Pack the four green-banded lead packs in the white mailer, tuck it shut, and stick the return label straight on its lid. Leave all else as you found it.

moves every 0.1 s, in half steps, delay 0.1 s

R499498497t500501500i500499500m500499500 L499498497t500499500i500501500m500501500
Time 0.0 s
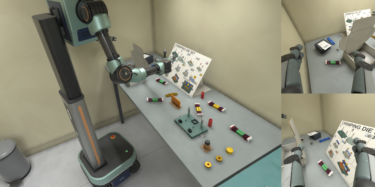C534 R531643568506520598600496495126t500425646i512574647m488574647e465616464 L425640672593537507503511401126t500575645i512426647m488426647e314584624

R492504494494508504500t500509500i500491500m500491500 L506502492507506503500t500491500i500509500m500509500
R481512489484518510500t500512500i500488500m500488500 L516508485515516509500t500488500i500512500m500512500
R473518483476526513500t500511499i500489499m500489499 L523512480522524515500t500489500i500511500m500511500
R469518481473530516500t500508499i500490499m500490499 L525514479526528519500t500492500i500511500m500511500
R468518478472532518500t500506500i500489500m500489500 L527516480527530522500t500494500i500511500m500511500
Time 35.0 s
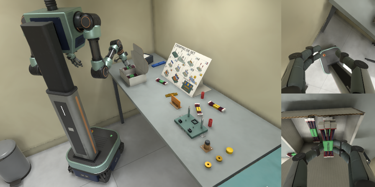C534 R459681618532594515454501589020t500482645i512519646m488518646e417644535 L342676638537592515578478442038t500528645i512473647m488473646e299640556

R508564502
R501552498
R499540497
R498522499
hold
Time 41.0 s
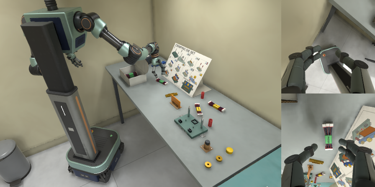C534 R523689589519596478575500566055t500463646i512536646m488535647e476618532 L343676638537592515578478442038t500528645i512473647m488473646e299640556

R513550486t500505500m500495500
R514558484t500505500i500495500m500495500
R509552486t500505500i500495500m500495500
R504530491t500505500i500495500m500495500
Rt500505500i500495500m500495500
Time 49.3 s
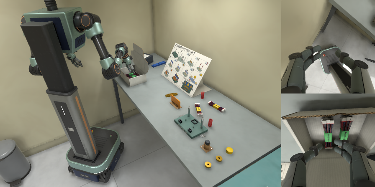C534 R465681605526596513455500589031t500476645i512524647m488524647e441637519 L342676638537592515578478442038t500528645i512473647m488473646e299640556

R442452553515522525500i500501500
R441462570517526530500
R446468578517528530500
R449468580514528531500
R448468579512526532500
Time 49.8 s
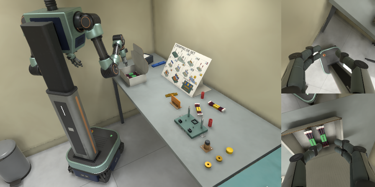C534 R451669619509597523475480595032t500475645i512524647m488524647e434642533 L342676638537592515578478442038t500528645i512473647m488473646e299640556

R449472576511522534500
R454478565510518531500
R465484547507512523500
R479490526505506513500
hold
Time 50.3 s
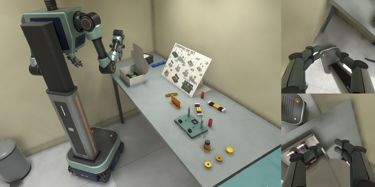C534 R438663637488594531500469595032t500475645i512524647m488524647e427644551 L342676638537592515578478442038t500528645i512473647m488473646e299640556

hold
R499498497
hold
B500500494
B500500484
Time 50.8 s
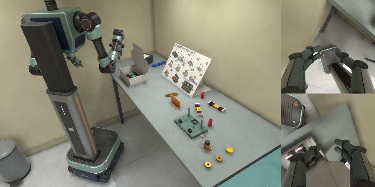C534 R437662639486594532501468595032t500475645i512524647m488524647e427644552 L342676638537592515578478442038t500528645i512473647m488473646e299640556

B500501472
B501502461
B501503451
B501503442
B501503433
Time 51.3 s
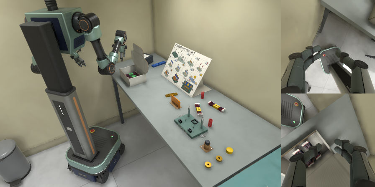C534 R446662629490594534511468594032t500475645i512524647m488524647e427644545 L352676640538592511571478434038t500528645i512473647m488473646e300640562

B502504428
B502504422
B501504420
B501504419
B502504420
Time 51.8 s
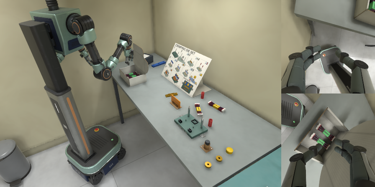C534 R464662604499594535536468587032t500475645i512524647m488524647e422644527 L375676639539592500551478417038t500528645i512473647m488473646e304640578

B502504422
B501504424
B501504429
B501503439
B501502448
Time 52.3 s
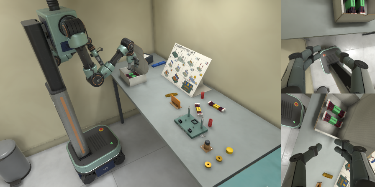C534 R473662573509594534559468574032t500475645i512524647m488524647e412644511 L398676631538592489526478406038t500528645i512473647m488473646e313640593

B501502458
B501502467
B501501479
hold
hold
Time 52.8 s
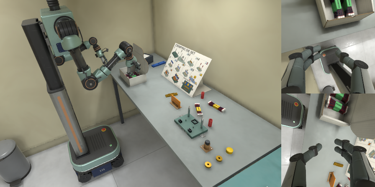C534 R475662557513594532569468565032t500475645i512524647m488524647e405644504 L409676625536592484512478403038t500528645i512473647m488473646e319640599

hold
hold
hold
hold
R516486518504506506500 L526484510506514496500t500499500i500501500
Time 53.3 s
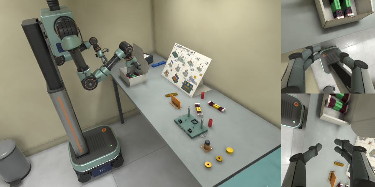C534 R475662556514594532569468565032t500475645i512524647m488524647e405644504 L409676625536592484512478403038t500528645i512473647m488473646e319640599

R535472538509512513500 L553468523511530492500t500495499i500504499m500503500
R553460556513516519500 L577456534513544491500t500497500i500503500
R560458561513518524500 L585454540516548490500t500496499i500503499
R560454565515520525500 L588450543517550488500t500491497i500508498m500507498
R558450565516520523500 L583446543518550486500t500501501i500500501m500501501
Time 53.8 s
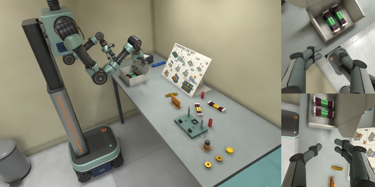C534 R486654569504592540581474553032t500475645i512524647m488524647e420641513 L426667632537591482479489403030t500523645i512477646m488476646e336645609

R554446563514518522500 L577442547517552483500i500498501m500499501
R550448563510516520500 L576440551515552483500t500505502
R532472555507512514500 L575440557511550485500
R515498543505506509500 L578440561511550485500
R503508521 L575442557509550486500
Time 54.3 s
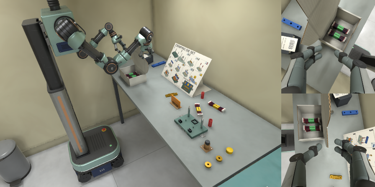C534 R498644585494588548591485539032t500475645i512524647m488524647e438630525 L447652646539589475438506422032t500525646i512476647m488476647e359642630

R499502506503502499500 L573444552508548488500
R497498496 L559468534504536491500
L543496516503524495500
L523506502502512496500
hold
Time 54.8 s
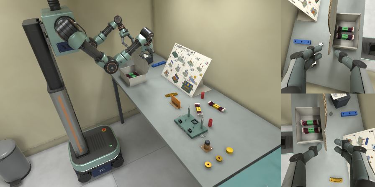C534 R499645587494587549591485538032t500475645i512524647m488524647e437630527 L463645655536587466416514447032t500525646i512476647m488476647e377631644

hold
hold
hold
R494522508t500504500i500496500m500494499 L504524486t500495500i500504500m500504500
R489546519t500505500i500495500 L511548476i500505500m500505500
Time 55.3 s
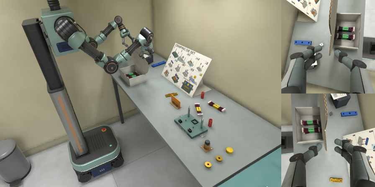C534 R499645587494587549591485538032t500475645i512524647m488524647e437630527 L463645655537587467416515448032t500525646i512476647m488476647e378630644

R486556525t500505500i500495500m500494500 L512556470t500495500i500505500m500505500
R487544523t500505500i500495500m500495500 L509546476t500495500i500505500m500505500
R490526513t500505500i500495500m500495500 L505528485t500495500i500505500m500505500
Rt500505500i500495500m500495500 Lt500495500i500505500m500505500
Rt500505500i500495500m500495500 Lt500495500i500505500m500505500
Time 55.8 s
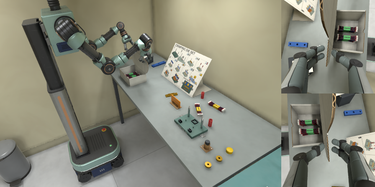C534 R496657592494587549591485538016t500483645i512517647m488516647e432632530 L466657650537587467416515448016t500516646i512484647m488484647e377633637

Rt500505500i500495500m500495500 Lt500495500i500505500m500505500
Rt500505500i500495500m500495500 Lt500495500i500505500m500505500
Rt500505500i500495500m500495500 Lt500495500i500505500m500505500
Rt500505500i500495500m500495500 Lt500495500i500505500m500505500
R496498498499504502500t500499500i500495500m500495500 L496498498499496502500t500495500i500505500m500506500
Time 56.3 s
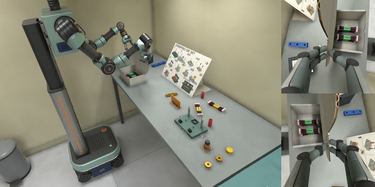C534 R496657592494587549591485538002t500490646i512510647m488509647e432632530 L466657650537587467416515448002t500509646i512491647m488491647e377634636

R489498495498524510500t500501499i500499499m500498499 L488498492494476508500t500497498i500503498m500503498
R479498493495546520500t500507497i500497498m500495498 L480498486487452514500t500492495i500506496m500506496
R471500491497558525500t500513494i500493496m500493496 L478500481482442516500t500487493i500508496m500510495
R470500493503560528500t500514494i500492497m500489495 L478500481476440513500m500511495
R471500495510556531500i500493497m500487494 L481500480472442509500i500506498m500513495
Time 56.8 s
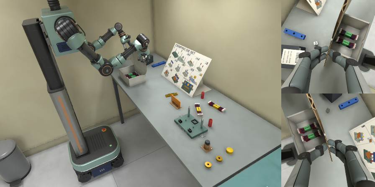C534 R492657590498587548600499506000t500492645i512506645m488510647e427634530 L463657648539587471437502422000t500508645i512494646m488490647e374636633

R472502498515556534500t500511495 L484502477466442506500
R472504503521554532500 L487502476464444501500m500514494
R473504505528552531500 L488504474462444496500
R473506505533552529500 L489506473461446489500
R472508507538550522500 L489508473462448482500m500511496
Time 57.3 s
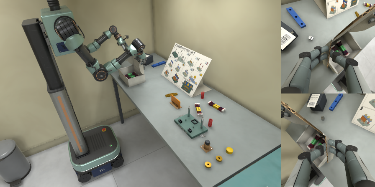C534 R486657590502578563588528461000t500492645i512506646m488508646e419640522 L459657643553579469483474405000t500508645i512493646m488491646e363641630

R466514506543546511500t500513494i500492497m500490497 L487512472467452471500
R461518504547544502500 L482518467473454463500
R456524499547536489500 L474524466484464455500t500486493i500507497m500509497
R455530497544524476500 L470530466496476452500
R459536494537510469500 L469534472507490452500i500509496
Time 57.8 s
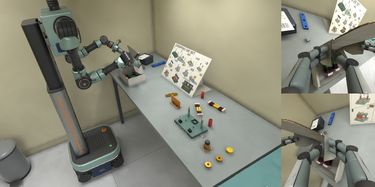C534 R478660589529551581570547446004t500487648i512508646m488510646e394645510 L454660636583553481507455411003t500511647i512491646m488490646e338645617

R461540489529498463500 L469538477514502456500
R467538489521492464500 L474538481518508462500
R472540489517490464500 L476538485521510465500
R477538492514490465500 L478536485522510468500
R479540493513492467500 L482536487521508470500
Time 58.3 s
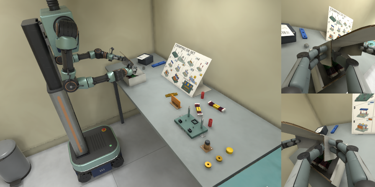C534 R470668585540522589583532455005t500487648i512508646m488511647e376643500 L446669632596524486494469405004t500511647i512490646m488489646e320641607

R481542493513492467500 L484540488519508469500
R482542496513492467500 L488540488519506469500
R486546498514494465500 L492542489522506468500
R487552499515494463500 L491548491523506464500
R490546498514494465500 L494542495522506468500
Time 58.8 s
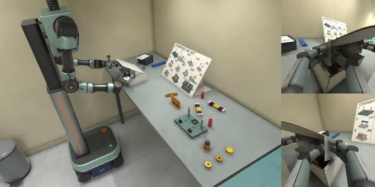C534 R466678583541499591591509459005t500488647i512509646m488511647e377643499 L441679630599500485486491401004t500510647i512489646m488489647e320641607

R496528500 L499524497514504480500
R498510504503496493500
hold
hold
R495500502t500515492i500491496m500487495 L500498496t500491496i500507498m500508498
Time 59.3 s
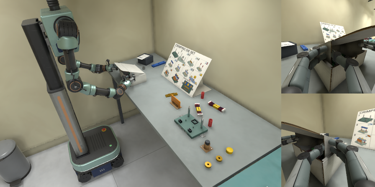C534 R465682582540489591592499460005t500488647i512509646m488512648e383644501 L441683630598490485485500401004t500510647i512490646m488489646e325643610

R494500499t500506495i500499498m500495497 L498498495t500498500i500501500m500501500
R492500498t500494498i500509500m500506499 L495496491t500501500i500499500m500499500
R488498497t500489499i500514501m500511500 L493494492t500502500i500497500m500497500
R482496492t500487500i500514501m500511500 L485492491t500504500i500496500m500496500
R475494482t500492500i500508500m500509499 L472494489t500508499i500494500m500494500
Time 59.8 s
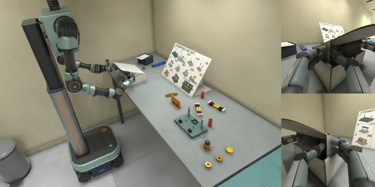C534 R463682582539489592592499461021t500481646i512518646m488519647e382644500 L439682629598489484483500401009t500512647i512488646m488486647e324643609

R465490462t500497500i500503500m500503500 L451492492t500512499i500489500m500488499
R464482444499498497500 L438486504500500500500i500492500m500490499
R483464441492492489500m500499500 L453480533497502507500t500505499m500496500
R507444452485482480500 L483478565492502516500
R521434479478474472500m500499500 L525484583488504525500
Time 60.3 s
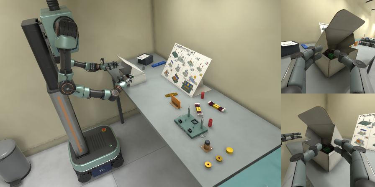C534 R457676571534491594594493466031t500475646i512523647m488524647e375641490 L428679632598493482482498402031t500524646i512478646m488476646e313639611

R525434503473470468500 L559490583486506531500m500501500
R526432514473466468500 L575490581484506534500
R524430515471464467500 L579488577482506538500
R521434516473466468500 L581488562482508538500
R518438517476468471500 L584486548482510538500
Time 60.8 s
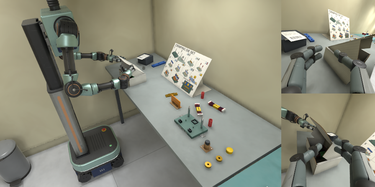C534 R462659572505510599592462499031t500475646i512523647m488523647e389639477 L444677653595519476480479404030t500524645i512477646m488477647e320640630

R517440521474468470500 L594482531481510540500
R513442524473468468500 L600480513481512542500
R509452524475472468500 L602480490481512542500
R503462521480478473500 L599480471480512543500
R499480513488488483500 L585486449479510545500
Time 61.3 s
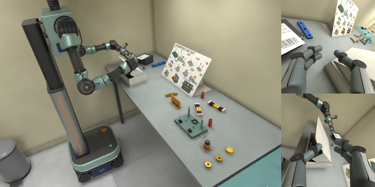C534 R466646578485534593575442533031t500475646i512523647m488523647e407640482 L470673656580545460481456412030t500524645i512477646m488477647e350640640

L573490433480506548500
R496496498 L557498416479502550500
L546504407479498550500
L536510404479494550500
L530514402479494550500
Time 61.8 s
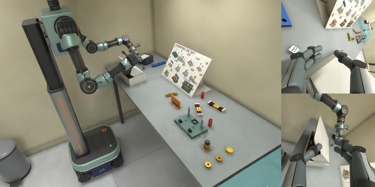C534 R466645579483538591570440538031t500475646i512523647m488523647e409641485 L486674636555565447502436424030t500524645i512477646m488477647e380633634

L523522407482494544500
L519530416484494539500
L510542445490496526500
L502548477495498511500
L495536496
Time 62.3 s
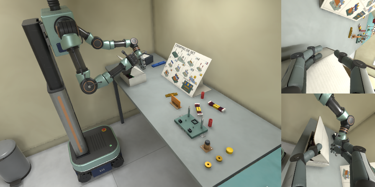C534 R466645579483538591570440538031t500475646i512523647m488523647e409641485 L491682616534572440528431434030t500524645i512477646m488477647e396623626

L495514502
hold
hold
hold
hold
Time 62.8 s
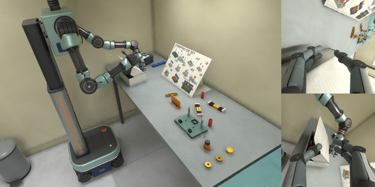C534 R466645579483538591570440538031t500475646i512523647m488523647e409641485 L491686616534572439529430434030t500524645i512477646m488477647e398621627

hold
L496496498
hold
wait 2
R480514495504502491500t500505500i500495500m500495500 L491498500
R463528494508502482500 L485498500
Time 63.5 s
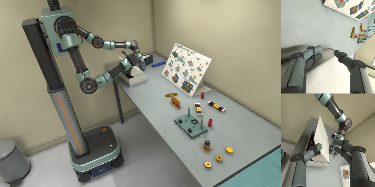C534 R466645579483538591570440538031t500475646i512523647m488523647e409641485 L491686616535572439529430434030t500524645i512477646m488477647e398622627

R453540500513504477500t500505500i500495500m500495500 L480500500
R456538515513504477500t500505500i500495500m500495500 L483498499
R470532532507502486500t500505500i500495500m500495500 L489498499502500501500
R486522544t500505500i500495500m500495500
R497510534t500505500i500495500m500495500 L499500502
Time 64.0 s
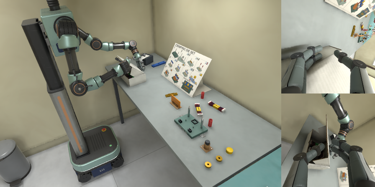C534 R457653581491532594560426530016t500483646i512516647m488516647e393642487 L488686616534572440529431434030t500524645i512477646m488477647e394625626

Rt500505500i500495500m500495500
Rt500505500i500495500m500495500
R495498496t500505500i500495500m500494500
Rt500506500i500495500m500494500
R498500499502500496500t500501499i500499499m500499499
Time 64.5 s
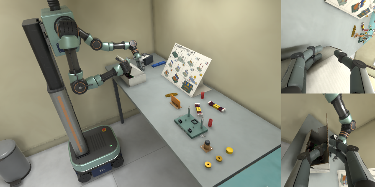C534 R457655585491532594560426531002t500490646i512509647m488509647e392644493 L488686616534572440529431433030t500524645i512477646m488477647e394625626

R497502501504496478500t500505497i500496498m500495497
R497506501508492455500t500510494i500492496m500492495
R500508500511490443500t500513494i500490496m500490496
R502510501510492441500i500489495m500492497
R504512502510494441500i500488495
